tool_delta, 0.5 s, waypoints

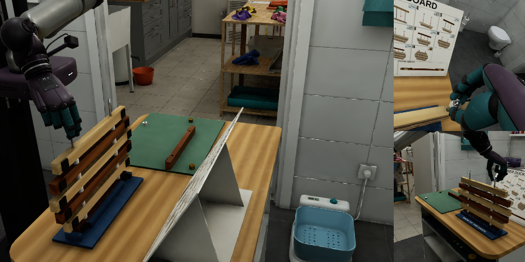R -287 405 832, 10 99 7, 62 0 -78, 9, tips 15 33 124, 24 56 125, 6 58 125, -10 43 56, -22 42 51. Base. Camera 689, 0 44 90, 100 0 0

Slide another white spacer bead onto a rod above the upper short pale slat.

R497500527500500500491t500509497i499495498m500496498r500500500l501500500 B500500500
